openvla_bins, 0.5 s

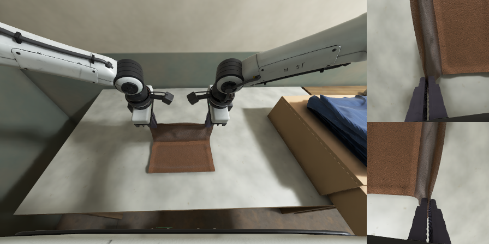R 106 7 519, -1 44 90, -2 -90 44, 5. L -125 9 515, 0 43 90, 2 90 -43, 5. Base. Head 0 49. Camera 1332, 0 -66 -75

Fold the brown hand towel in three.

128 130 125 129 128 128 0 128 129 126 129 128 128 0 128 128 128 128 128
